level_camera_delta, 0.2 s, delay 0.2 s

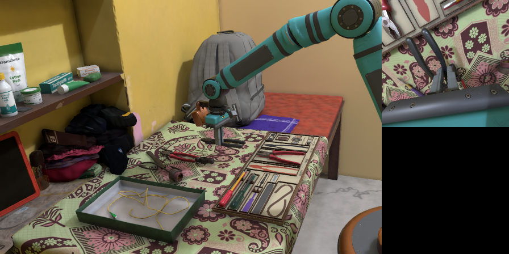R 62 627 1431, -1 100 0, -61 0 -79, 10. Base. Camera 725, -3 36 93, 100 8 0

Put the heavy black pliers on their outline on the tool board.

R639499536500499499490 B500500500
